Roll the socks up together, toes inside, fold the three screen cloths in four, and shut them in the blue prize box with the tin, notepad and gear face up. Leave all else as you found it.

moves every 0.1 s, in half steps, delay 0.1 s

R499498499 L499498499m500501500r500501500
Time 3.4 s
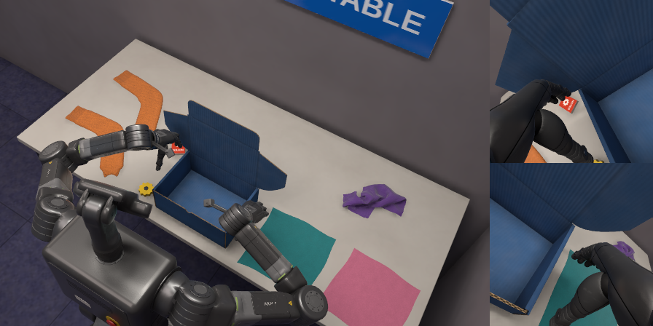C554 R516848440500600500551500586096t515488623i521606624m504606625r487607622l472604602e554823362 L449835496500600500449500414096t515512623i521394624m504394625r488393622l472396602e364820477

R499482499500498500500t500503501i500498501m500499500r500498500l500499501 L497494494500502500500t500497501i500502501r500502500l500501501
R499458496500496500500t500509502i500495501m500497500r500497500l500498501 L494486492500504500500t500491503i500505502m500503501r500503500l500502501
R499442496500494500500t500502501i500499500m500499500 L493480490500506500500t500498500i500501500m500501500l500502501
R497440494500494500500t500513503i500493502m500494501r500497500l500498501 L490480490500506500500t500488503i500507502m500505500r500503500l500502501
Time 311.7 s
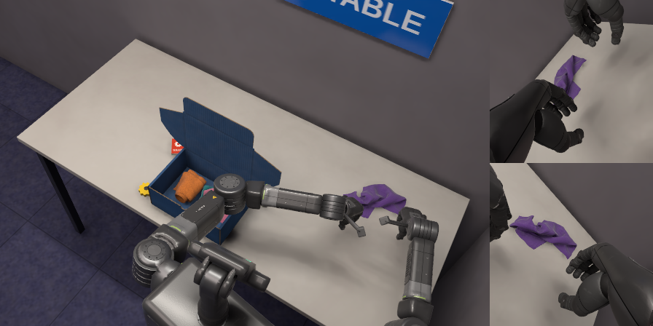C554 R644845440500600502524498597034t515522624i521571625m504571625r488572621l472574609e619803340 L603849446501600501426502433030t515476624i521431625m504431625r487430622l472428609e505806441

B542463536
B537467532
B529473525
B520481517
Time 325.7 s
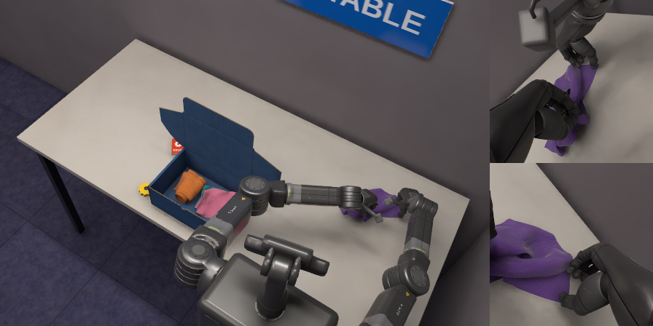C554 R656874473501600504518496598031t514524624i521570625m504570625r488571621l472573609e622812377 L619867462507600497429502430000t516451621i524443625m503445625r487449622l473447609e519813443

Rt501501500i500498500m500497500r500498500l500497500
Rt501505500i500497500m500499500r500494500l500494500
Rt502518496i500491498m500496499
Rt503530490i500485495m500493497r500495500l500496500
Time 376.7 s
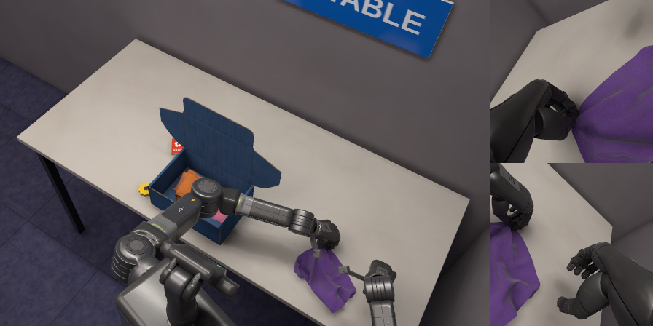C554 R609850392501600501547499588047t515516624i521578626m504578625r487578622l472580609e597810292 L584875433502600500404502472000t517447619i523443625m504445624r487446622l472444609e482817443

Lr500501500l500501500
R496498501 Lm500507497
Lt502483491i497516493
hold
Lr500501500l501501500
Li499517493
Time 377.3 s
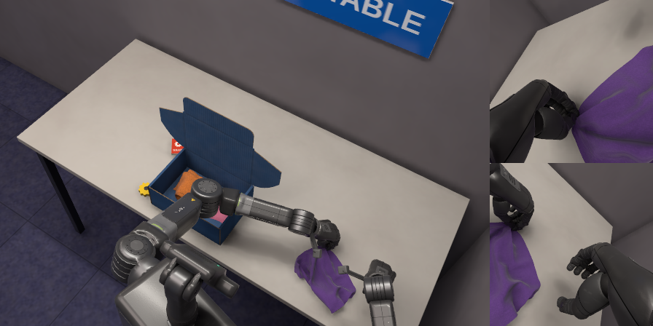C554 R609850392501600501547499588047t515516624i521578626m504578625r487578622l472580609e597810292 L584875433502600500404502472000t515447619i521442625m503445624r487447622l472445609e482817443

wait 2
L497494503500498500500t503483490
L494486506500496500500
L496478510500496500500
L496474510500496500500
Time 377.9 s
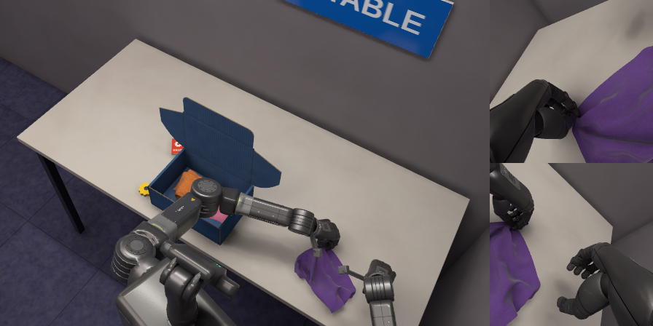C554 R609850392501600501547499588047t515516624i521578626m504578625r487578622l472580609e597810292 L583873434502600500404502471000t516446619i523443625m503445624r487448622l473446609e482816444

L496476510500494500500
L496478507
L497486506
hold
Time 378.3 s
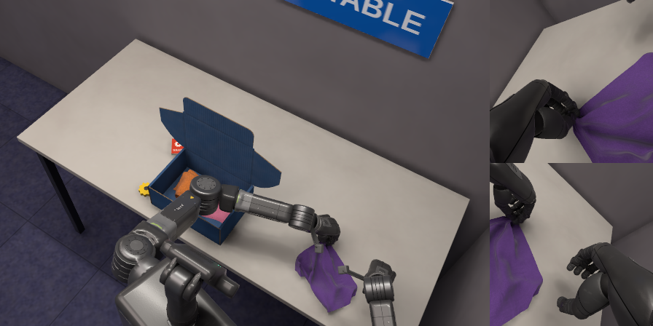C554 R609850392501600501547499588047t515516624i521578626m504578625r487578622l472580609e597810292 L583869436502600500405502468000t516446619i523443625m503445624r487448622l473446609e481814444

hold
L497498500500498500500
hold
L496498499500500500500
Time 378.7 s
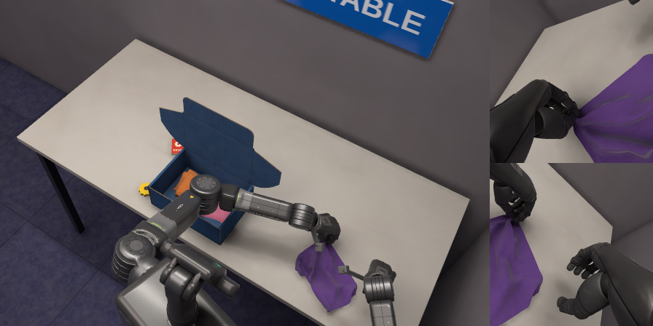C554 R609850392501600501547499588047t515516624i521578626m504578625r487578622l472580609e597810292 L583869436502600500406502467000t516446619i523443625m503445624r487448622l473446609e482814444

hold
R499498504 L496498507500498500500
R497500511 L496498518500492500500
R494500517500502500500 L493498527500490500500e497492506
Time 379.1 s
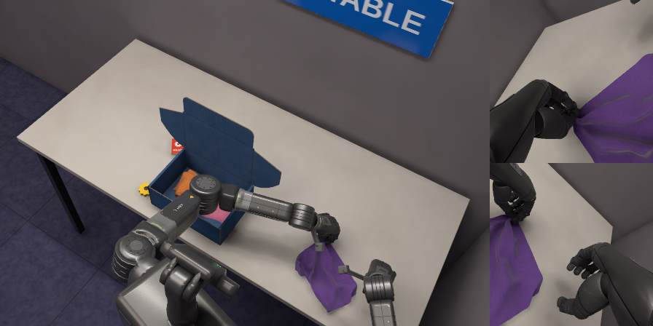C554 R609850393501600501547499588047t515516624i521578626m504578625r487578622l472580609e597810293 L583869438501600500406502465000t516446619i523443625m503445624r487448622l473446609e481814445

R493500518 L492498528500488500500
R494500517500502500500 L492496531500488500500
R496502516501502499500 L492496528500490500500
R496502516501502499500 L492498528500490500500
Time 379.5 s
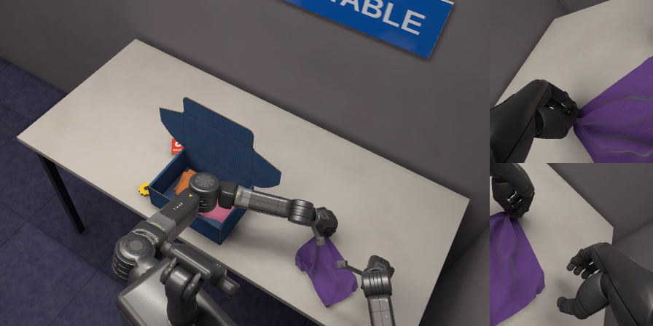C554 R609851397501600501548498587047t515516624i521578626m504578625r487578622l472580609e597811296 L581869444501600500409501458000t516446619i523443625m503445624r487448622l473446609e480813446

R496502516500502500500 L492498528501488499500
R496502518500502500500 L493498530501488499500
R496502518500502500500 L492498528500488500500
R496502516500502500500 L492498528500488500500
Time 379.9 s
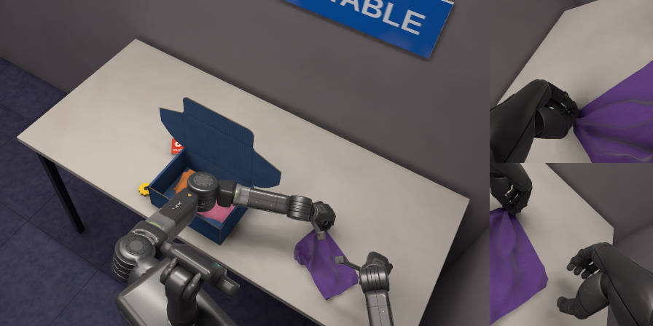C554 R608852401501600501550498587047t515516624i521578626m504578625r487578622l472580609e597812300 L580869449501600501413502451000t516446619i523443625m503445624r487448622l473446609e479813446

R496500516500502500500 L492498528500488500500
R494502517500502500500 L493498527500490500500
R497502517 L492498528500490500500
R497502517501502499500 L493498530500488500500
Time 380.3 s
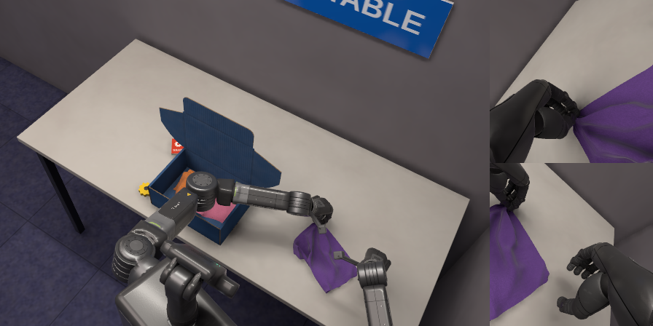C554 R608853404500600501551499586047t515516624i521578626m504578625r487578622l472580609e596813303 L579869455501600501417501444000t516446619i523443625m503445624r487448622l473446609e479813447

R496502518501504499500 L493498530501488499500
R494502517 L493496527501488499500
R496502516500502500500 L492498525500488500500
R497500511 L494498520500492500500
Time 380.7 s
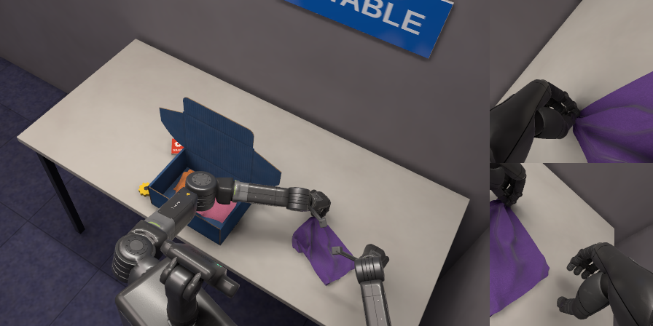C554 R608854408501600502552498585047t515516624i521578626m504578625r487578622l472580609e596814307 L578869461501600501423502437000t516446619i523443625m503445624r487448622l473446609e479813447

hold
L499496501
hold
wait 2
R496500501e500494506
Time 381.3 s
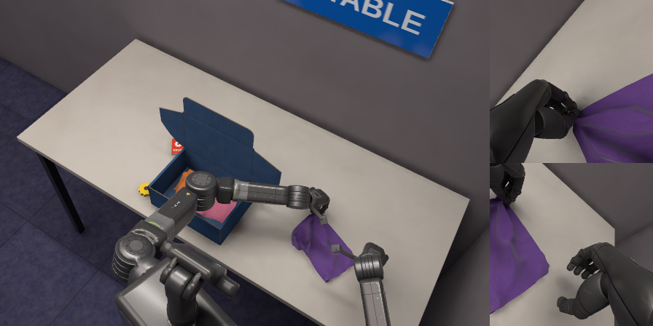C554 R608854408501600502553498585047t515516624i521578626m504578625r487578622l472580609e596814308 L578869463501600501423502436000t516446619i523443625m503445624r487448622l473446609e479813447

R489516517
R482532533
R479544538
R482540538
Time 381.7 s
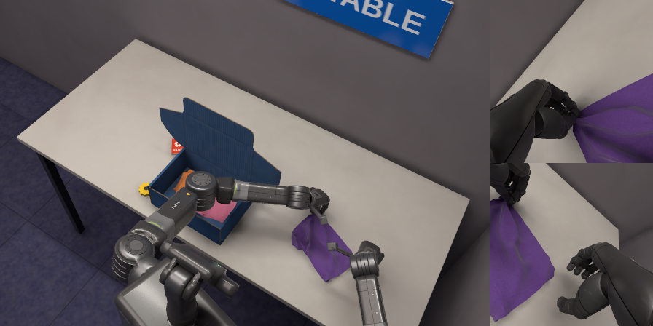C554 R605860414500600502553498585047t515516624i521578626m504578625r487578622l472580609e594816313 L578869463501600501423502436000t516446619i523443625m503445624r487448622l473446609e479813446

R483538534
R484534527
R487530521
R490526516
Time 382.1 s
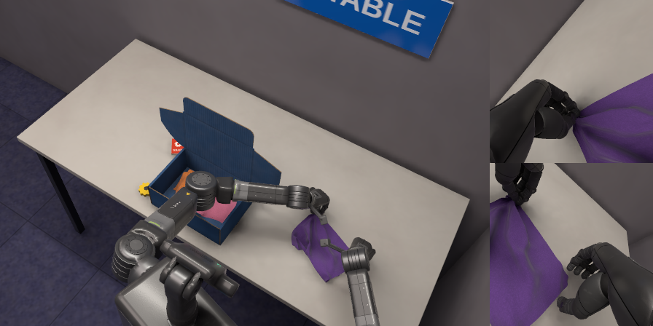C554 R602867420501600502553498585047t515516624i521578626m504578625r487578622l472580609e591820319 L578869463502600501423502436000t516446619i523443625m503445624r487448622l473446609e479813447

R493524510
R494524506
R496520504
R496518504
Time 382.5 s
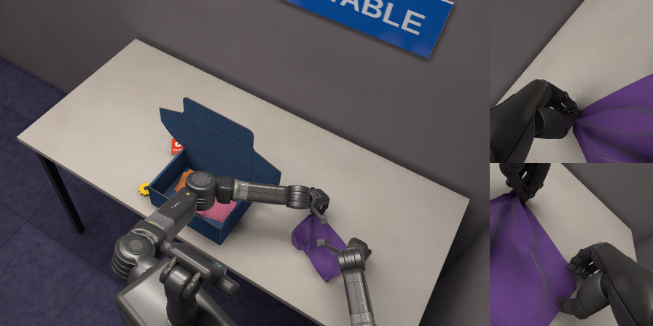C554 R601873422501600502553498585047t515516624i521578626m504578625r487578622l472580609e589822321 L578869463502600501423502436000t516446619i523443625m503445624r487448622l473446609e479813447

R497512503
R496508501
hold
Rt501501500
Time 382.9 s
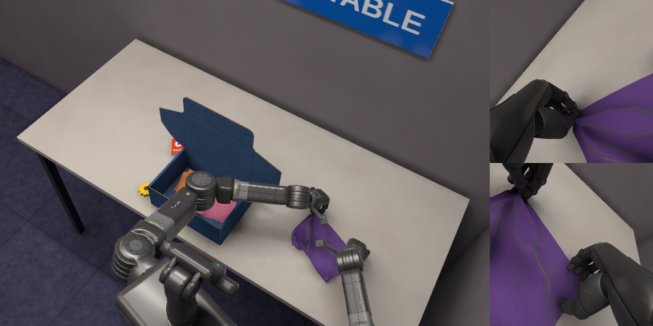C554 R601874422501600502553498585047t514516624i521578626m504578625r487578622l472580609e589823321 L578869463502600501423502436000t516446619i523443625m503445624r487448622l473446609e479813447

Rt501503500i500497500m500498500r500498500l500498500
Rt502507500i500496500m500499500r500494500l500494500
Rt502519497i499491498m500496499r500495500
Rt503529493i499486497m500493499r500496500l500495500
Rt503527492i499486497m500491498r500496500l500496500
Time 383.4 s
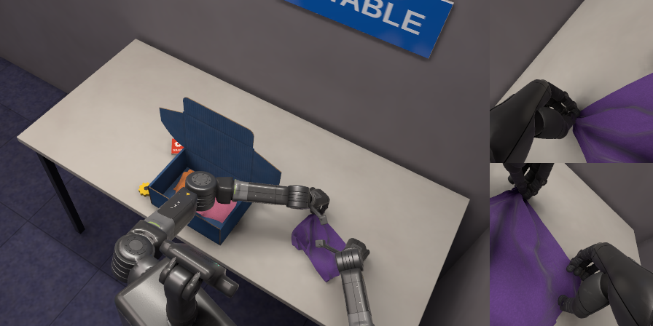C554 R601875422501600502553498585030t515528623i521570625m504575625r487573622l472575609e588823321 L578869463502600501423502436000t516446619i523443625m503445624r487448622l473446609e479813446

Rt501513496m500493499r500495500l500495500
Rt500499502i500498500m500496500r500494500l500494500
Rt499492504i501501501m500498501r500494500l501494500
Rt499491504i501502501
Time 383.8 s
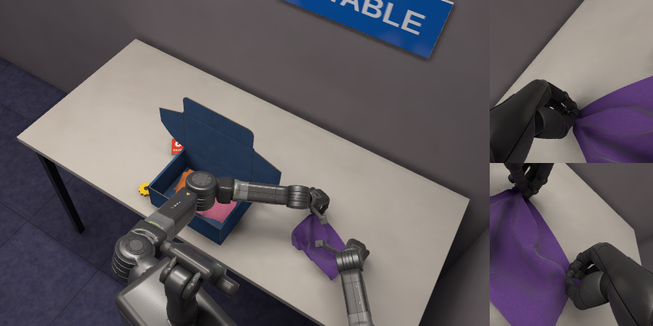C554 R601875422501600502553498585005t517544619i520560623m504567624r487566622l472568609e588823321 L578869463502600501423502436000t516446619i523443625m503445624r487448622l473446609e479813447

Rt499491503i500503501m500500501r500499500l500499500
Rt499489503i500506502m500502501r500504500l500504500
Rt499488502i500507501m500503501r500506500l500506500
Rt499489502i500506501m500504501r500505500l500506500
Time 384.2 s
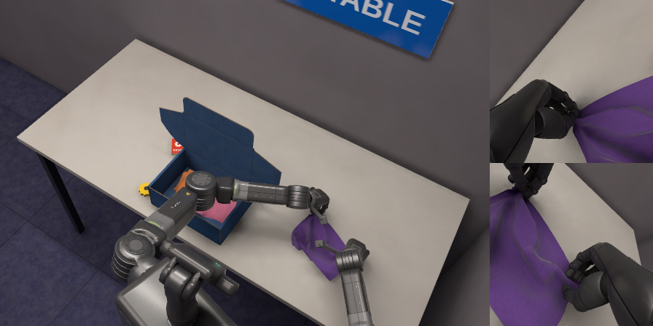C554 R601875423501600502553498585018t515533623i521565625m504567625r487566622l473568609e588823321 L578869463502600501423502436000t516446619i523443625m503445624r487448622l473446609e479813447

Rt500490502
Rt500496501i500499500m500498500r500499500l500499500
Rt501505500m500498500r500495500l500494500
Rt501512497i500495499m500497499
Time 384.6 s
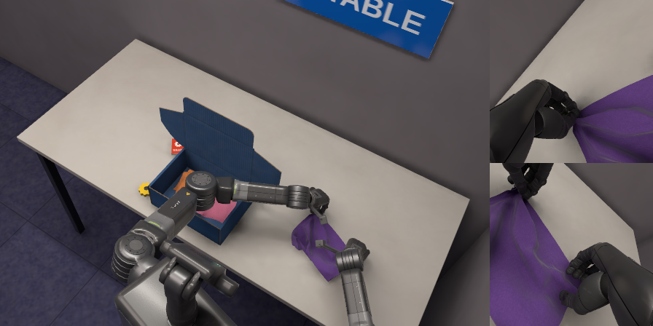C554 R601874423501600502553498585028t515526624i521569625m504568625r487569622l472571610e589823321 L578869463502600501423502436000t516446619i523443625m503445624r487448622l473446609e479813446

Rt501517496i500493499m500497499r500496500
Rt501516495i500493498m500496499l500498500
R499500499t502519493i500489497m500494499r500498500
Rt502517492i500489496m500493498r500498500l500498500
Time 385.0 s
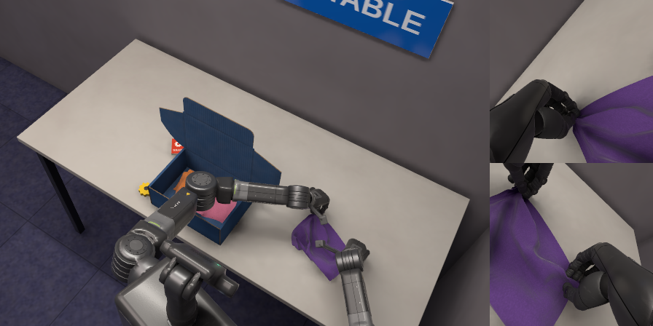C554 R601875422501600502553498585004t516544620i521561623m504564624r487564622l472566610e588823321 L578869463501600501423502436000t516446619i523443625m503445624r487448622l473446609e479813446

Rt502515493i499490497m500493498r500497500l500497500
Ri499489496r500497500
Rt502515492i499488496m500494498r500497500l500497500
Rt502515492i500487496m500496499
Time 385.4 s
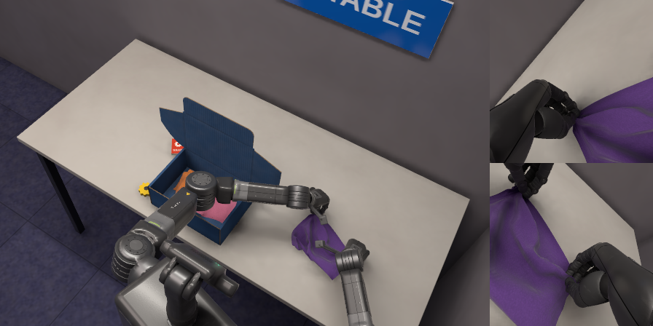C554 R601875422501600502553498585000t516548619i521560623m504558623r487561622l472563610e588823321 L578869463502600501423502436000t516446619i523443625m503445624r487448622l473446609e479813447

Rt502516492r500498500l500498500
Ri499486495m500496499r500498500l500498500
Rt502517492i499485495m500495499r500498500l500498500
hold
Rt503517491i499484494r500498500l500498500
Rt503518491i499483494m501494498r500498500
Rl500498500
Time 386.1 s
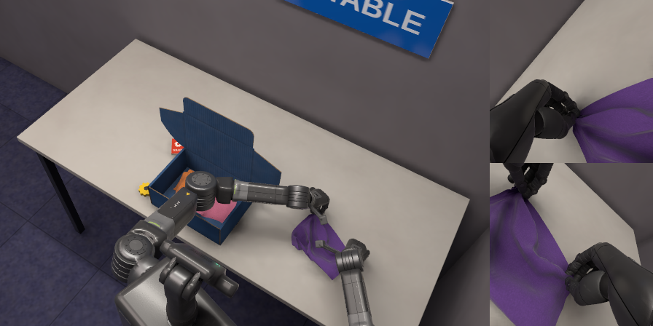C554 R601875422501600502553498585000t517549620i522560625m504557624r487556622l472558610e588823321 L578869463502600501423502436000t516446619i523443625m503445624r487448622l473446609e479813446

Rt502519490r500499500
Ri498483493m500493497r500499500
Rt502519489l501499500
Rr500499500
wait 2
R499492501i498482493
R500482503
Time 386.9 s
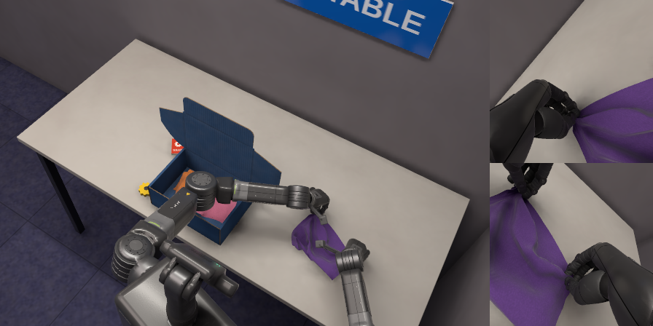C554 R601874422501600502553498585000t517549620i523560625m504556624r487554622l473556610e589823321 L578869463502600501423502436000t516446619i523443625m503445624r487448622l473446609e479813446

R503474506e506482508
R503470506t502520489r500499500
R503470506
R500474503l500499500
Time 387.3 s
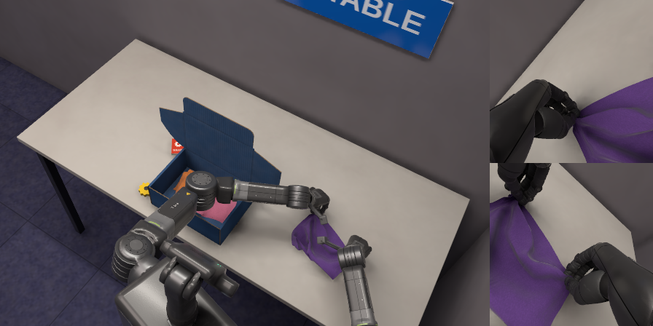C554 R602869424501600502553498585000t517549620i523559625m504556624r487554622l473556610e590820322 L578869463502600501423502436000t516446619i523443625m503445624r487448622l473446609e479813446

R500482503
hold
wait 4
R500498497
hold
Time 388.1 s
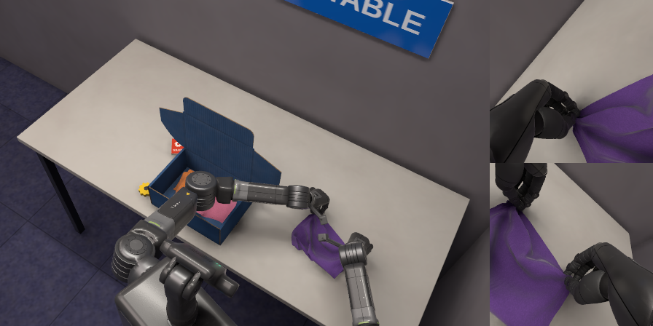C554 R602867424501600502553498585000t517549620i523559625m504556624r487553622l473555610e590819323 L578869463502600501423502436000t516446619i523443625m503445624r487448622l473446609e479813446

hold
hold
R500478494 L494478492500502500500
R501460493 L489456483500504500500
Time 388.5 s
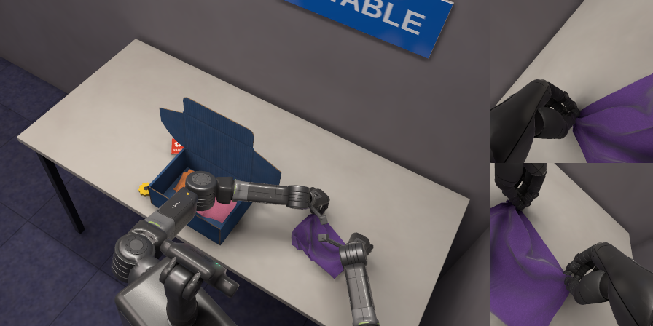C554 R602867424501600502553498585000t517549620i523559625m504556624r487553622l473555610e590819322 L577868462501600501423502436000t516446619i523443625m503445624r487448622l473446609e478813447

R503448492500498500500 L486444480500506500500e486474517
R500450489 L484448479500506500500e487474516
R500450489 L486450477500508500500
R499452487 L487450476499508501500
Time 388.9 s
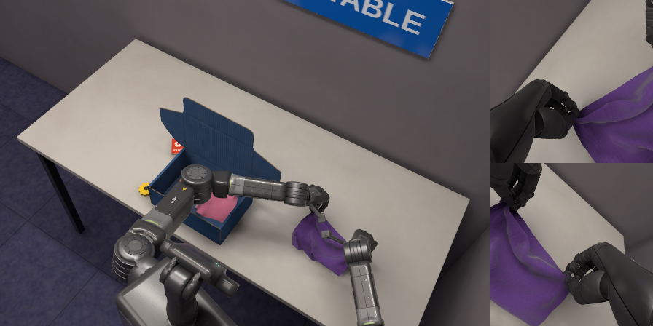C554 R603857422501600502552498585000t517549620i523559625m504556624r487553622l473555610e592815321 L575857458502600501420502440000t516446619i523443625m503445624r487448622l473446609e475808450

R499452487500498500500 L486450475499506501500
R497454486 L484450473500506500500
R497454486500498500500 L482452473500506500500
R496454484 L484452473500506500500
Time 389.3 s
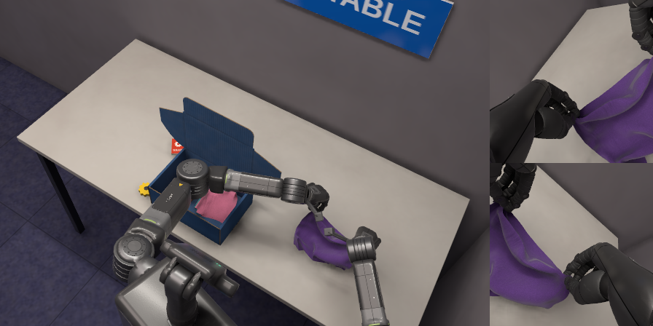C554 R603847419501600502551498586000t517549620i523559625m504556624r487553622l473555610e594811319 L572848453502600501418502443000t516446619i523443625m503445624r487448622l473446609e472804452

R494458483499498499500 L484456473500506500500
R496458484e510476490 L482458470500506500500
R497458483500496500500 L482458470500502500500e493478507
R493460482500492500500 L483458469500496500500e499476504
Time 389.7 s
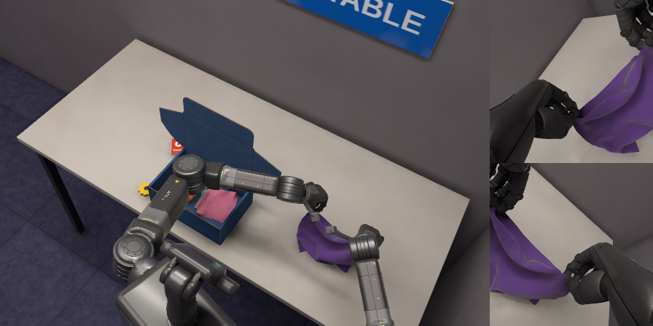C554 R602839416501600502550498587000t517549620i523559625m504556624r487553622l473555610e596807316 L569839447502600501416502446000t516446619i523443625m503445624r487448622l473446609e470800454

R491460480500490500500 L482458467500492500500
R491462477500492500500 L480460466500492500500
R490460476501492501500 L479462465500492500500
R489460475501492501500 L479460465500492500500
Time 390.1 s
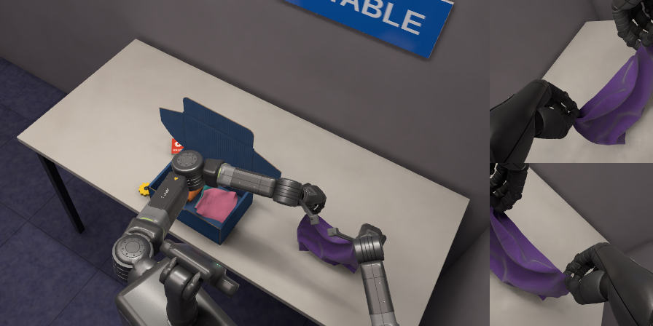C554 R600831412501600502544498590000t517549620i523559625m504556624r487553622l473555610e598803313 L565831441502600502419503441000t516446619i523443625m503445624r487448622l473446609e471797454

R487462473500492500500 L479462462500492500500
R484462470500492500500 L477462460500492500500
R484464470500492500500 L479464459500492500500
R484464467500492500500 L479464459500492500500
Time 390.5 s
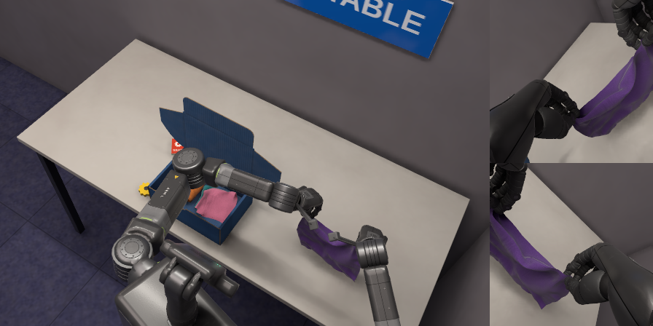C554 R598824406501600503539497592000t517549620i523559625m504556624r487553622l473555610e599801308 L561824433503600502423503437000t516446619i523443625m503445624r487448622l473446609e472793454

R482464467500492500500 L477466458500492500500e513476496
R482466467500492500500 L475466458500492500500
R480468466500490500500 L473468456500492500500
R482470467500492500500 L476470459500492500500
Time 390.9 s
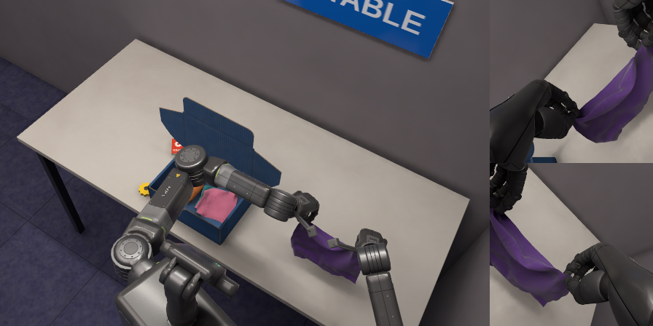C554 R595818399501600503533497594000t517550620i523559625m504556624r487553622l473555610e600798303 L556817424503600502427504432000t516446619i523443625m503445624r487448622l473446609e475789453

R487478479 L484480473
R494490492500498500500 L493492490
hold
hold
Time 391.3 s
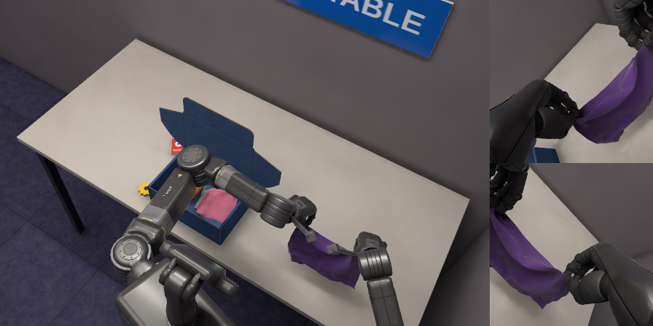C554 R593815396501600503531497595000t517550620i523559625m504556624r487553622l473555610e600797301 L555815421503600502428504431000t516446619i523443625m503445624r487448622l473446609e477788452

hold
hold
hold
R496498499 L497496497
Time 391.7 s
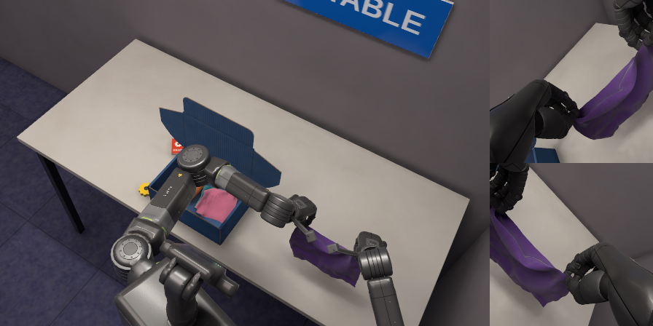C554 R593815396501600503531497595000t517550620i523559625m504556624r487553622l473555610e600797301 L555815421503600502428503431000t516446619i523443625m503445624r487448622l473446609e477788452

hold
R497498500
hold
hold
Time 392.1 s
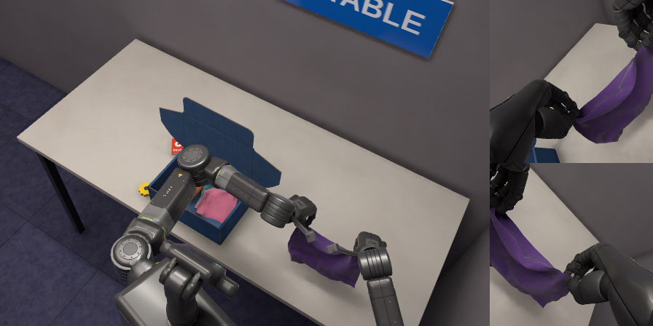C554 R593815396501600503531497595000t517550620i523559625m504556624r487553622l473555610e600797301 L555815420503600502428503431000t516446619i523443625m503445624r487448622l473446609e477788452

hold
hold
hold
hold
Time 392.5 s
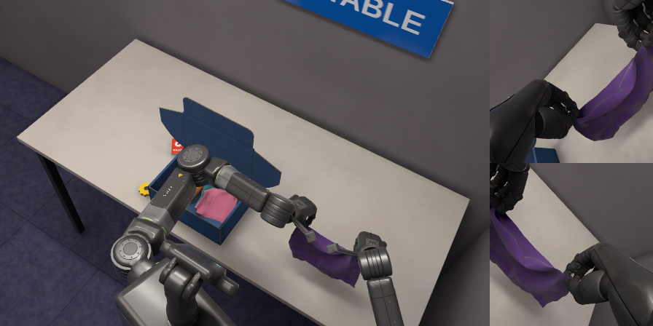C554 R593815397501600503531497595000t517550620i523559625m504556624r487553622l473555610e600797301 L555815420503600502428503431000t516446619i523443625m503445624r487448622l473446609e477788452

R489508486 L487508487
R482518473 L479518476500498500500
R482524467501502499500 L477526472e500498500
R486524475 L482526476500498500500e500488500
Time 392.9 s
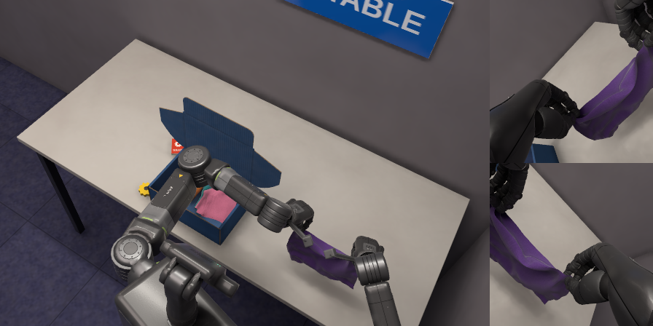C554 R591818392501600503531496595000t517550620i523559625m504556624r487553622l473555610e600799296 L552818417503600502429504430000t516446619i523443625m503445624r487448622l473446609e477788452

R489526483500502500500 L484528484e494492503
R493530490499502501500 L490528493
R499530499 L497530500499498501500
R501532507497500500500 L501532507497498503500
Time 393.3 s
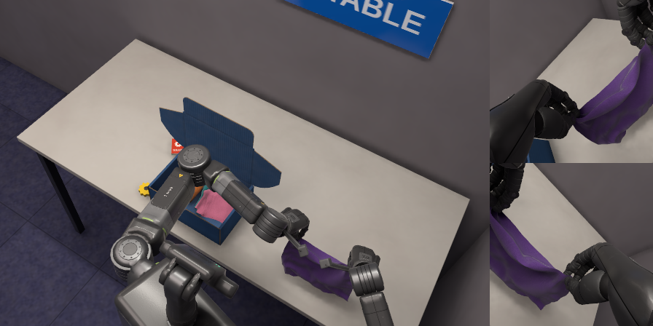C554 R590825390501600503533497595000t517550620i523559625m504556624r487553622l473555610e599802293 L550824415502600502429503429000t516446619i523443625m503445624r487448622l473446609e476789452

R504532513496500501500 L504534513497500503500
R509534517 L507534518
R510534521497500500500 L510534521499500501500
R513536524497500500500 L513536524497500503500
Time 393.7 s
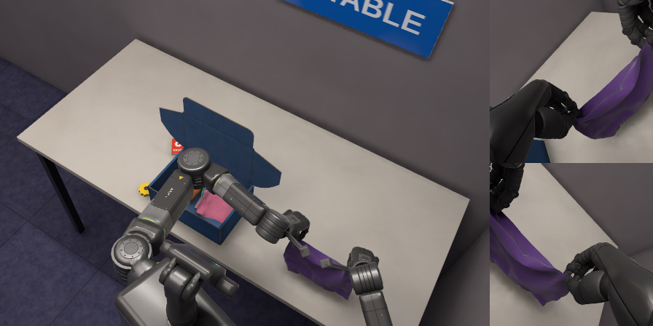C554 R592832393500600501532499595000t517550620i523559625m504556624r487553622l473555610e599805295 L552832418501600500429501429000t516446619i523443625m503445624r487448622l473446609e475793453

R514538528497500500500 L516538527497500503500
R517540531496500501500 L518540533497500503500
R521542538496500501500e497510534 L521542538497500503500
R525542542496500501500 L524542541497500503500
